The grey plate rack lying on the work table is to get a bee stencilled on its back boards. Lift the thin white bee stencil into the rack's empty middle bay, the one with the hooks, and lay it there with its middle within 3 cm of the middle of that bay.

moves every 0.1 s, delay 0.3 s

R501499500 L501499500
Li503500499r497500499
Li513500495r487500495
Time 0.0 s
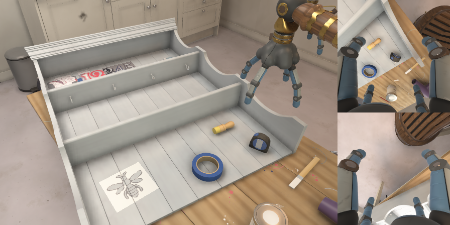C540 R648636538500600500422500438196t500390679i609500679m500609679r391500679e747571572 L588635445500600500578500562196t500610679i610500679m500390679r390500679e648571360

R502500500 Li523500489r477500489
Li529500483r471500483
Li523500484r477500484
Li512500490r488500490
Li505500495r495500495
Li505500496r495500496
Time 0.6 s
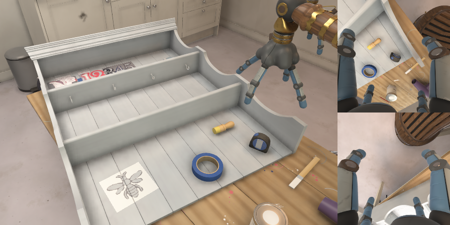C540 R648636539500600500422500438196t500390679i609500679m500609679r391500679e747571572 L588635445500600500578500562196t500610679i637500665m500390679r363500665e648571360

Li505500496r495500496
Le505506505
Li503500497r497500497e514514513
L502499500e519519519
Le520520521
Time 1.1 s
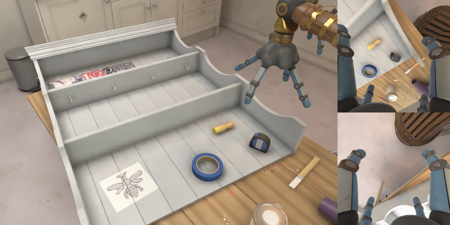C540 R648636539500600500422500438196t500390679i609500679m500609679r391500679e747571572 L588635445500600500578500562196t500610679i644500659m500390679r356500659e648571360

Le519519522
Le517517523
Le516516523
Le516516524
Le515515525
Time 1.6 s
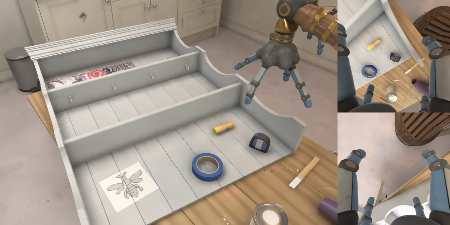C540 R648636539500600500422500438196t500390679i609500679m500609679r391500679e747571572 L588635445500600501578499562196t500610679i646500657m500390679r354500657e658580368

Le514513525
Le513512524
Le512512524
Le511511524
Le510509524
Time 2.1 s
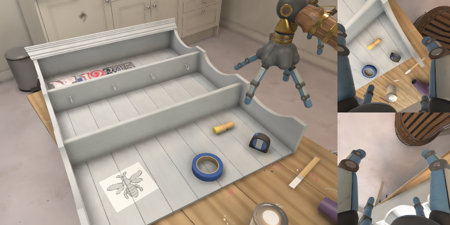C540 R648636539500600500422500438196t500390679i609500679m500609679r391500679e747571572 L588635445500600501578499562196t500610679i646500657m500390679r354500657e668587381

Le509508523
Le508508522
Le508507521
Le507506521
Le506505520
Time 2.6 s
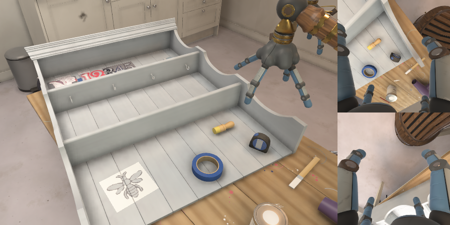C540 R648636539500600500422500438196t500390679i609500679m500609679r391500679e747571572 L588635445500600500578500562196t500610679i646500657m500390679r354500657e674592392

Le505505519
Le505504518
Le504504517
Le504503515
Le503503515
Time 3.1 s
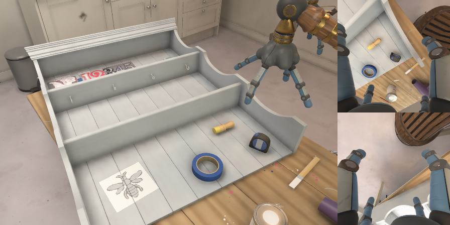C540 R648636539500600500422500438196t500390679i609500679m500609679r391500679e747571572 L588635445500600500578500562196t500610679i646500657m500390679r354500657e679595402

Le503502514
Le502502513
Le502502513
Le502502513
Le502502512
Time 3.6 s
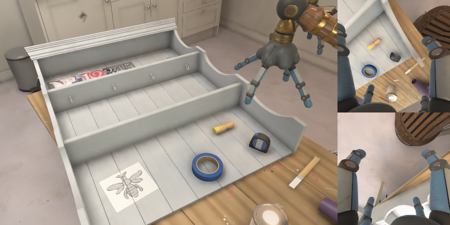C540 R648636539500600500422500438196t500390679i609500679m500609679r391500679e747571572 L588635445500600500578500562196t500610679i646500657m500390679r354500657e681596409

hold
hold
hold
L486500498t500496500m500504500
L469501497t500490500m500510500
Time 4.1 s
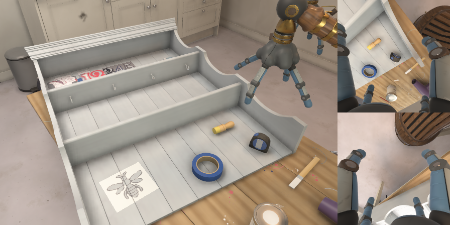C540 R648636539500600500422500438196t500390679i609500679m500609679r391500679e747571572 L588635445500600500578500562196t500610679i646500657m500390679r354500657e683597415

L458502497t500494501m500504501
L453503497t500490503i495500504m500515504r505500504
L450502496500501501500t500500499i500500501m500503500r500500501
L449501494t500500499i501500499m500501499r499500499
L449497492t500501498m500497497
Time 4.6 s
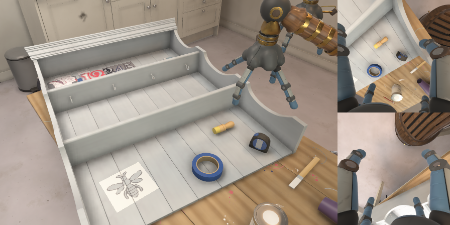C540 R648636539500600500422500438196t500390679i609500679m500609679r391500679e747571572 L574636444501600500579499562185t500602680i646500657m500397680r354500658e673598423

L449494490t500498500i501500499m500502500r499500499
L451489487499501501500t500487502i495500504m500519502r505500504
L453485483t500497500i501500500m500503500r499500500e452483514
L455481480t500502499m500495498
L458478477499500502500m500490498
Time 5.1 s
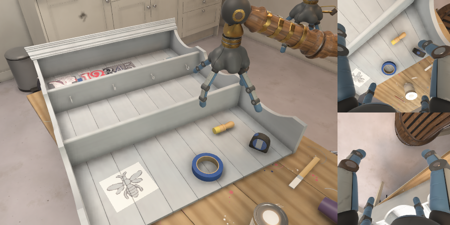C540 R648636539500600500422500438196t500390679i609500679m500609679r391500679e747571572 L546636440501600501579498561175t500598679i645500658m500403680r355500658e648594440

L461473476
L464470474499501502500
L466469473
L467469472
L467468472
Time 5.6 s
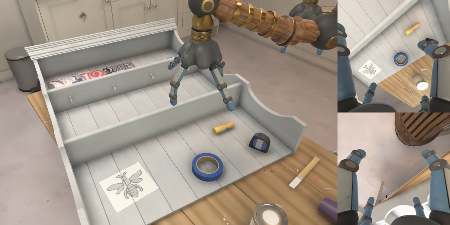C540 R648636539500600500422500438196t500390679i609500679m500609679r391500679e747571572 L522625429501600501580499560175t500597679i646500657m500403679r354500657e623583445

L467467472
L468468473500501501500
L468468473
L468468473
L468467473499500501500
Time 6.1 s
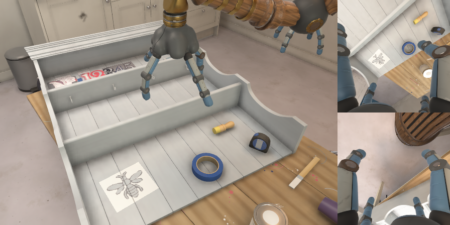C540 R648636539500600500422500438196t500390679i609500679m500609679r391500679e747571572 L502608414501600500581499559175t500598679i646500657m500403679r354500657e601569441

L468468473499501501500
L468468473
L469469474
L472471476
L476475479
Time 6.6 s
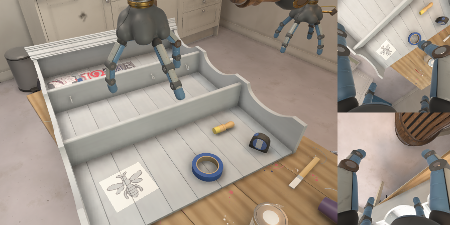C540 R648636539500600500422500438196t500390679i609500679m500609679r391500679e747572572 L484592399501600500582499558175t500598679i646500657m500403679r354500657e582548431

L482480484
L491488492
L499495498
hold
L502498501500501501500
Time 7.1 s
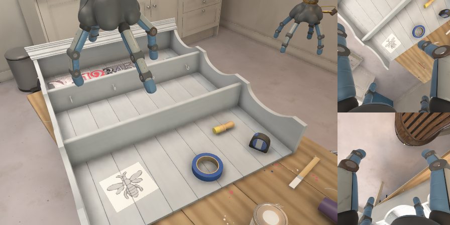C540 R648636539500600500422500438196t500390679i609500679m500609679r391500679e747572572 L470579388501600500582499558175t500598679i646500657m500403679r354500657e570522418

hold
hold
hold
hold
hold
L504498501
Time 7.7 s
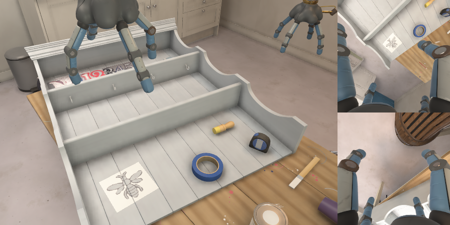C540 R648636539500600500422500438196t500390679i609500679m500609679r391500679e747571572 L469579388500600500582500557175t500598679i646500657m500403679r354500657e569521417

hold
hold
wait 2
R501501500 L503500499
R501504500e497504500 L503503500e499500499
R502508500e497509500 L503507500e498505499
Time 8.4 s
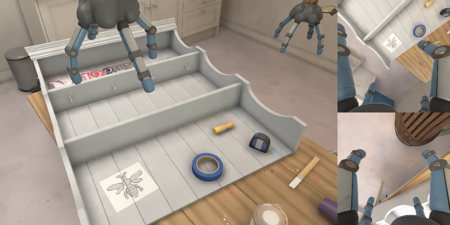C540 R648636539500600500422500438196t500390679i609500679m500609679r391500679e747572572 L470579388500600500582500557175t500598679i646500657m500403679r354500657e569522418

R502511500e497513500 L502511500e498508499
R501514500e497515500 L502513500e498510498
R501517499e497517500 L502516501e499513498
R502520499e497519500 L503519500e499516498
R502523500e498521499 L503522499e499517498
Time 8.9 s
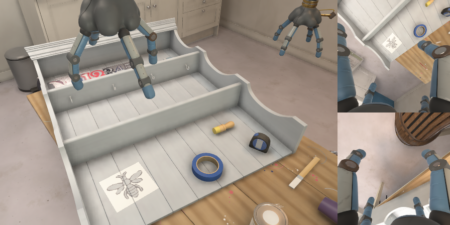C540 R648640539500600500422500438196t500390679i609500679m500609679r391500679e747575572 L470584388500600500582500557175t500598679i646500657m500403679r354500657e569525418

R501525501e498522499 L502524500e499518498
R501525500e498522499 L502524500e499518498
R501523500e498521499 L503522500e499518498
R502520500e498520500 L503519500e499516498
R502519500e497520500 L502518500e499515498
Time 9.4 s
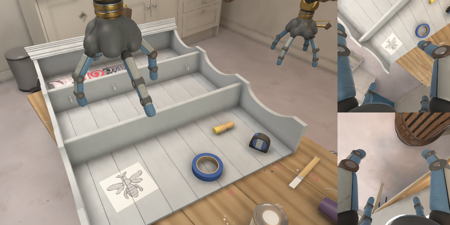C540 R648653539500600500422500438196t500390679i609500679m500609679r391500679e748586571 L470596388500600500582500557175t500598679i646500657m500403679r354500657e570536418

R501520499e497520500 L502518500e498516498
R501521499e497520500 L503519500e499517498
R501519500e497520500 L503519500e499516498
R501519501e498520500 L502519500e499516498
R502519500e498520500 L502518500e498515498
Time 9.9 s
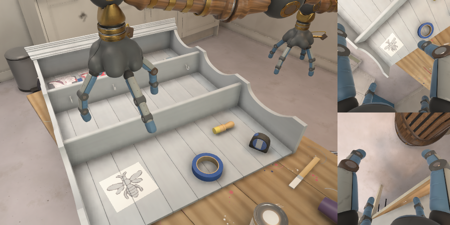C540 R648665538500600500422500438196t500390679i609500679m500609679r391500679e748598571 L470608388500600500582500557175t500598679i646500657m500403679r354500657e570548418

R502519500e498520500 L502518500e498515499
R501520500e497520500 L502519500e499516499
R501520500e497520500 L502519500e499517498
R501521500e497520500 L502520500e499517498
R501521500e498520500 L503520500e499517498
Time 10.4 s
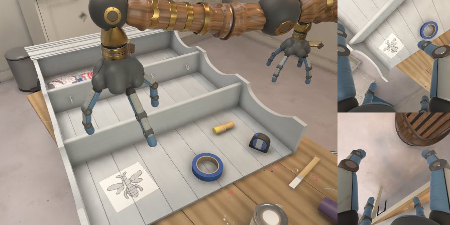C540 R648676539500600500422500438196t500390679i609500679m500609679r391500679e748609571 L470619388500600500582500557175t500598679i646500657m500403679r354500657e570559418

R501520499e498520500 L503519500e499517498
R502519500e498520500 L502518500e499516499
R502520500e498520500 L502519500e499516498
R501520500e498520500 L502519500e499516498
R501519500e497520500 L502519500e499516498
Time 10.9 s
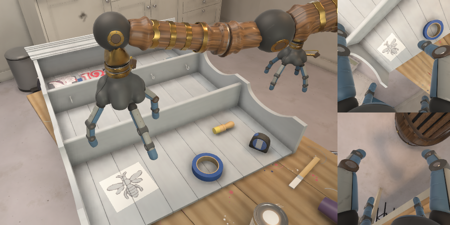C540 R648687538500600500422500438196t500390679i609500679m500609679r391500679e747621571 L470631388500600500582500557175t500598679i646500657m500403679r354500657e570571418

R501520500e497520500 L502519500e499517499
R501520500e498520500 L502519500e499517499
R501521500e498521499 L502519500e499517498
R501519500e498520500 L502518500e499517498
R501519500e498520500 L502519500e499517499
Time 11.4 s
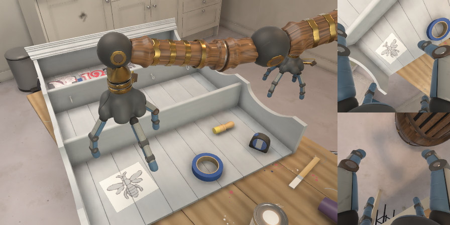C540 R648699539500600500422500438196t500390679i609500679m500609679r391500679e747632571 L470642388500600500582500557175t500598679i646500657m500403679r354500657e570582418

R501520500e498520500 L502519500e499517499
R501521500e498520500 L502519500e499517499
R501521500e498521499 L502520500e499517498
R501520499e498521499 L502519500e499517498
R501520499e498520500 L502519500e499517498
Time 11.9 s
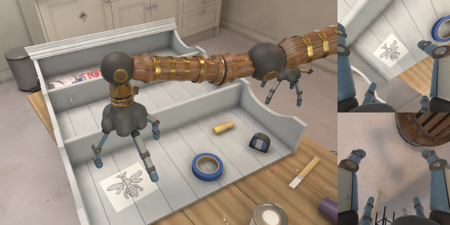C540 R648710539500600500422500438196t500390679i609500679m500609679r391500679e747643571 L470653388500600500582500557175t500598679i646500657m500403679r354500657e570593418

R501520500e498520500 L502519500e499517499
R501520500e498520500 L502520500e499517499
R501520500e498520500 L502519500e499517498
R501519500e498520500 L502518500e499517498
R501519500e498520500 L502518500e499517499
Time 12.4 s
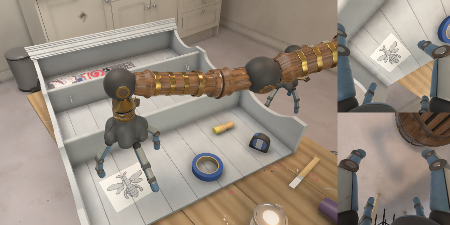C540 R648722539500600500422500438196t500390679i609500679m500609679r391500679e747655571 L470665388500600500582500557175t500598679i646500657m500403679r354500657e570605418

R501518500e498520501 L502517500e499517499
R501515500e497519501 L502514500e498516499
R501512500e498516501 L502511500e499512499
R501509500e498510500 L501507500e499507498
R501505500e498505500 L501504500e499502498
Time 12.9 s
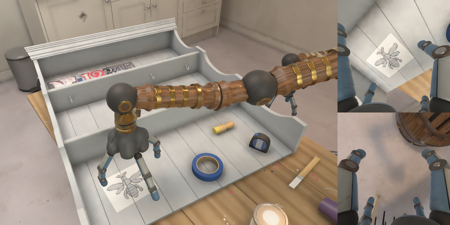C540 R648732539500600500422500438196t500390679i609500679m500609679r391500679e747666571 L470675388500600500582500557175t500598679i646500657m500403679r354500657e569616418

R501502500
L502500500
hold
hold
hold
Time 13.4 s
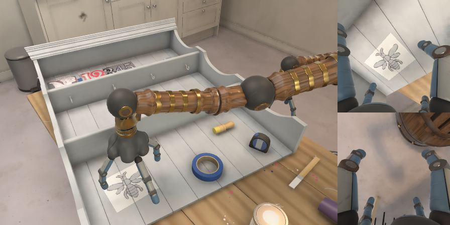C540 R648736539500600500422500438196t500390679i609500679m500609679r391500679e747671572 L470679388500600500582500557175t500598679i646500657m500403679r354500657e569621418

L500508500
L499518500500499500500
L499522500
L498520500
L499517500
L501513500
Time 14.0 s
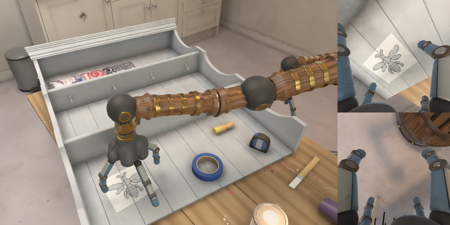C540 R648736539500600500422500438196t500390679i609500679m500609679r391500679e747671572 L469684388501600500582499558175t500598679i646500657m500403679r354500657e569620417

L502510501
L502507500
L502503500
hold
hold
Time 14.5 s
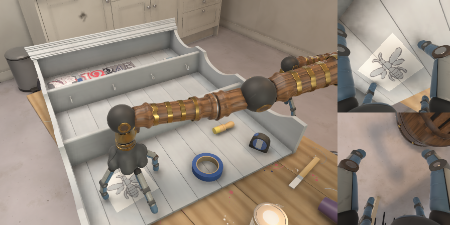C540 R648736539500600500422500438196t500390679i609500679m500609679r391500679e747671572 L468693388501600500582500558175t500598679i646500657m500403679r354500657e569619414

Lm500499500
hold
L503502500
L503503500
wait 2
L503502501t500497501m500503501
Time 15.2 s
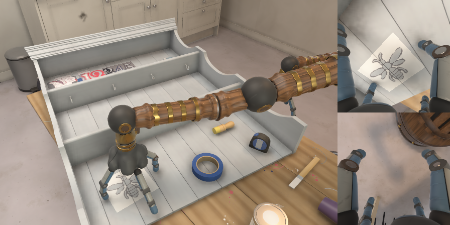C540 R648736539500600500422500438196t500390679i609500679m500609679r391500679e747671572 L468693388500600500582500558176t500598679i646500657m500403679r354500657e569620414

L504501501t500492502i496500504m500511502r504500504
L504501501t500486502i493500506m500519503r507500506
L504502502t500484502i493500506m500524503r507500506
L505503502500500500500t500486501i492500506m500521502r508500506
L505504502t500489500i492500506m500517500r508500506
L505504502t500490499i492500506m500514499r508500506
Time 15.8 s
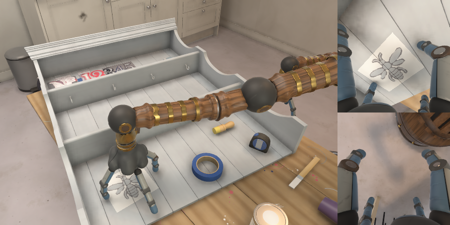C540 R648736539500600500422500438196t500390679i609500679m500609679r391500679e747671572 L468693388500600500582500558167t500593680i643500660m500407680r357500660e569621415

Lt500488499i492500505m500515498r508500505
Lt500488499i492500505m500514498r508500505
L504503501500499499500t500491499i494500504m500510499r506500504
L503503500500498500500t500497500i502500499m500501500r498500499
Li513500491m500496500r487500491
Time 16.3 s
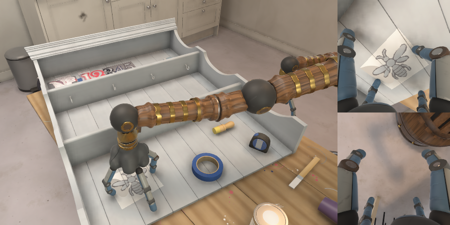C540 R648736539500600500422500438196t500390679i609500679m500609679r391500679e747671572 L469693389499600500582501558132t500578680i631500669m500426680r369500669e570624417

L503503500501498500500t500507500i518500487m499489500r482500487
Lt500501500i515500488m499495500r485500488
L502502500500499500500t500504500m499491501
L502502500500499499500t500499500m499495501
L502502500500498500500t500498500
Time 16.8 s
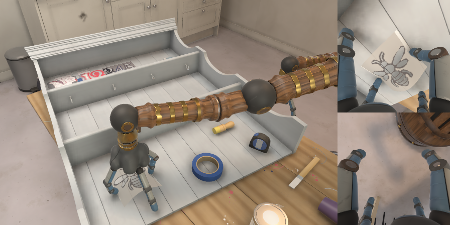C540 R648736539500600500422500438196t500390679i609500679m500609679r391500679e747671572 L469693389499600500580500560122t500573679i638500665m501431678r362500665e570624417

L503502500500498500500t500497500m500500501
Lm500504500
L502502500500498499500t500492500i495500504m500513499r505500504
Lt500487499i492500506m499521498r508500506
L503501500t500485498i492500506m499523497r508500506
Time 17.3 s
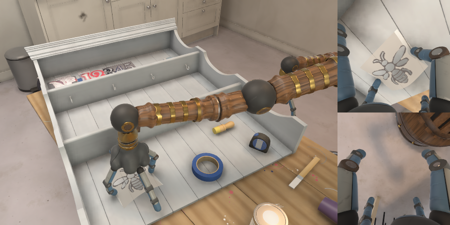C540 R648736539500600500422500438196t500390679i609500679m500609679r391500679e747671572 L469693389499600500579501561128t500574679i646500658m500427679r354500658e571624417

L503500499500498500500t500484498i492500506m500521497r508500506
Lt500487499i492500506m500514498r508500506
L502498500500499501500t500493500i492500505m500505500r508500505
L502498500500499501500t500499501i493500504m500497502r507500504
L502498500500498500500t500503501i501500500m500493502r499500500
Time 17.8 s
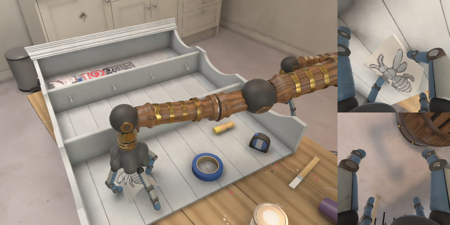C540 R648736539500600500422500438196t500390679i609500679m500609679r391500679e747671572 L469693389500600500577500564090t500559677i637500664m500450676r363500664e570623417

Lt500503501i509500494m500492502r491500494
L502497500500499500500t500503502i513500491m500492502r487500491
Lt500499501i513500490m500497501r487500490
L502497500500499501500t500499500i508500494m500503500r492500494
L502498500500498500500t500495498i499500500m500510498r501500500
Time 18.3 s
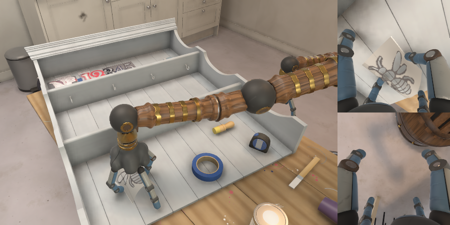C540 R648736539500600500422500438196t500390679i609500679m500609679r391500679e747671572 L469693389500600500576500565084t500554678i631500669m500450677r369500669e570623417

L502498500t500490497i493500506m500517496r507500506
L502497500500499500500t500487497i492500506m500519495r508500506
L502497500500499501500t500489498i492500506m500516496r508500506
L502497500500499501500t500491498i492500506m500512497r508500506
L502498500500499500500t500493499i492500505m500508498r508500505
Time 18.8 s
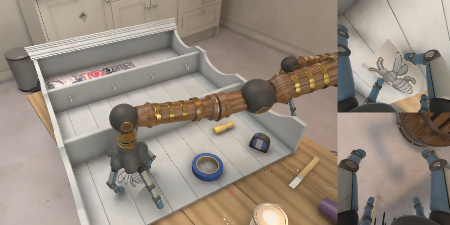C540 R648736539500600500422500438196t500390679i609500679m500609679r391500679e747671572 L469692389500600500574500567077t500551677i641500662m500454677r359500662e570623417

L502499500500498500500t500494499i492500505m500506499r508500505
Lt500496500i492500505m500503500r508500505
L502498501500499500500t500496500i492500505m500503500r508500505
L502498501500499500500i492500504m500503500r508500504
L502498500500499500500t500496500m500505500
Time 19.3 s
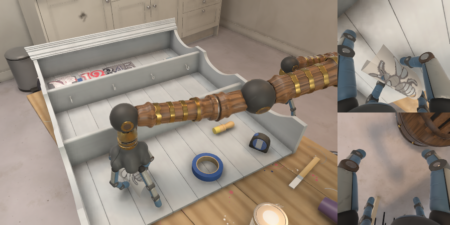C540 R648736539500600500422500438196t500390679i609500679m500609679r391500679e747671572 L469692389500600500572500569044t500536675i629500670m500473673r371500670e570624417

L502498500500499500500t500496499i496500502m500505499r504500502
L501498500500499500500t500495499i496500501m500506498r504500501
L502499500500498500500t500495499i497500501m500506498r503500501
hold
L502499500500499501500t500496499m500504499
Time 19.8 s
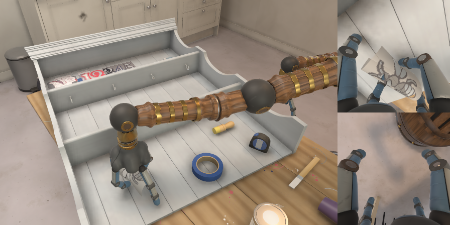C540 R648736539500600500422500438196t500390679i609500679m500609679r391500679e747671572 L469692389500600500571500571034t500531675i619500676m500477673r381500676e570624417

L501498500500499501500t500496499m500504499
L502499500500499500500
L502499500500499500500t500497500m500503500
L502499500500499500500m500503500
L502498501500498500500t500497500m500503500
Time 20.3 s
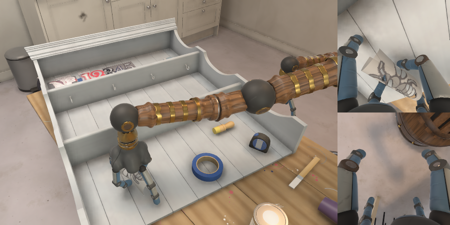C540 R648736539500600500422500438196t500390679i609500679m500609679r391500679e747671572 L469692389500600500569500572021t500524673i616500677m500484671r384500677e570624417

L502498500t500497500m500504499
L502499500500499500500t500496500m500504499
L502499500500499500500m500504499
Lt500497499m500504499
L502498500500499500500t500497499
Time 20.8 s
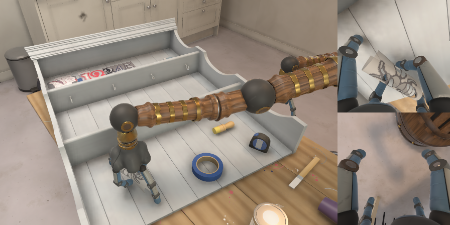C540 R648736539500600500422500438196t500390679i609500679m500609679r391500679e747671572 L469692389500600500567500574013t500520673i616500677m500488671r384500677e570624417

L502498500500498500500t500497499m500503499
hold
L502499500500499501500t500497500m500503500
L502499500500499501500
L502498501500499500500t500497499m500503499
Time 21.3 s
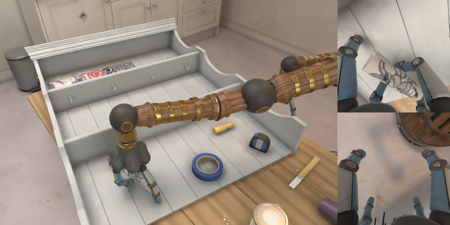C540 R648736539500600500422500438196t500390679i609500679m500609679r391500679e747671572 L469693389500600500565500576005t500516673i616500677m500492670r384500677e570623417

L502498500500499500500t500496499m500504499
L502498500500498500500m500504499
Lt500496499
L502498500500499500500m500505497
Lt500495498m500506497
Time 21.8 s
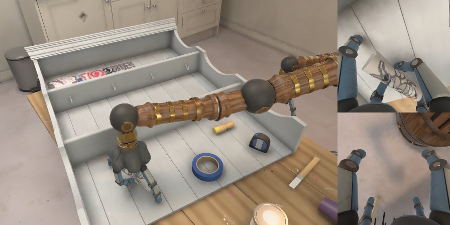C540 R648736539500600500422500438196t500390679i609500679m500609679r391500679e747671572 L469693389500600500564500577000t500514673i616500677m500494671r384500677e570624417

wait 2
Lm500507496
L502497500t500495497
L502493500
L502487500
L502481500
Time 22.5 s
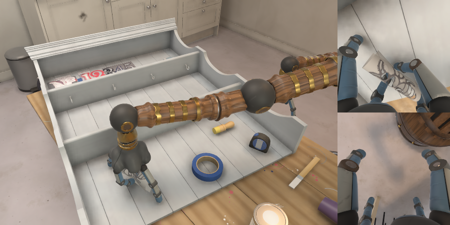C540 R648736539500600500422500438196t500390679i609500679m500609679r391500679e747671572 L469693389500600500562500578000t500513675i616500677m500494672r384500677e570623417

L502478500
L502477500
L502480500
L502487500
hold
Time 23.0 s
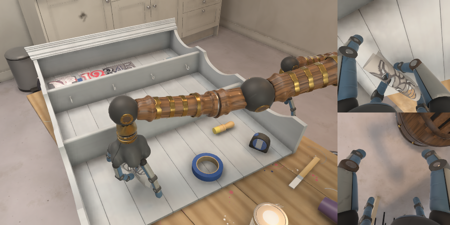C540 R648736539500600500422500438196t500390679i609500679m500609679r391500679e747671572 L469685389500600500563500578000t500513675i616500677m500494672r384500677e570623418

hold
hold
L506487502
L510474505500499500500
L513465507500495500500
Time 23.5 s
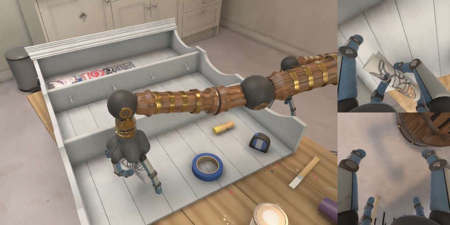C540 R648736539500600500422500438196t500390679i609500679m500609679r391500679e747671572 L470681389500600500562500578000t500513675i616500677m500494672r384500677e569621419

L515461508501490500500
L514461511501487500500
L513464515501487499500e497492518
L511469523501487499500e495485532
L509476536501485499500e496482546
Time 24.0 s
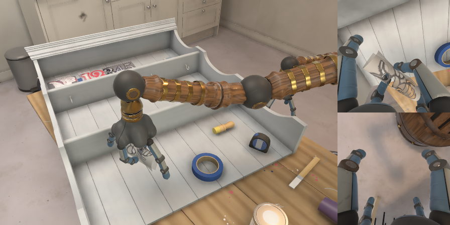C540 R648736539500600500422500438196t500390679i609500679m500609679r391500679e747671572 L475665392499600500554500584000t500513675i616500677m500494672r384500677e570624424

L506483547501483499500e499482551
L504491552501483499500e502482553
L502496553500483499500e504480552
L501498554500483499500e506478549
L501498554501483499500e508475546
